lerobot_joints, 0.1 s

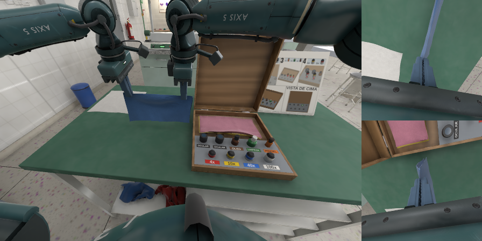R joints 122 4 -103 75 -66 85 -25, 487 35 982, 17 0 -99, -99 -2 -17, 2. L joints 122 47 -103 97 -75 92 139, 486 231 982, 17 1 -98, -98 0 -17, 2. Torso joints 245. Base. Head 6 40. Camera 114 8 1182, 76 8 -64, 10 -100 0
{"right_j1.pos": 121.8, "right_j2.pos": 4.4, "right_j3.pos": -103.4, "right_j4.pos": 74.7, "right_j5.pos": -65.5, "right_j6.pos": 85.5, "right_j7.pos": -24.5, "right_grip.pos": 2, "left_j1.pos": 122.0, "left_j2.pos": 46.8, "left_j3.pos": -102.8, "left_j4.pos": 97.2, "left_j5.pos": -75.3, "left_j6.pos": 92.3, "left_j7.pos": 138.9, "left_grip.pos": 2, "t1.pos": 244.9, "forward.pos": 0.0, "left.pos": 0.0, "turn_left.pos": 0.0, "pan.pos": 5.6, "tilt.pos": 40.1}

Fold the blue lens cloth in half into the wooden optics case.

{"right_j1.pos": 122.3, "right_j2.pos": 9.3, "right_j3.pos": -104.0, "right_j4.pos": 78.7, "right_j5.pos": -66.9, "right_j6.pos": 84.8, "right_j7.pos": -25.0, "right_grip.pos": 0, "left_j1.pos": 121.1, "left_j2.pos": 42.1, "left_j3.pos": -102.0, "left_j4.pos": 95.2, "left_j5.pos": -75.0, "left_j6.pos": 91.4, "left_j7.pos": 141.4, "left_grip.pos": 0, "t1.pos": 244.9, "forward.pos": 0.0, "left.pos": 0.2, "turn_left.pos": 0.0, "pan.pos": 5.7, "tilt.pos": 40.1}
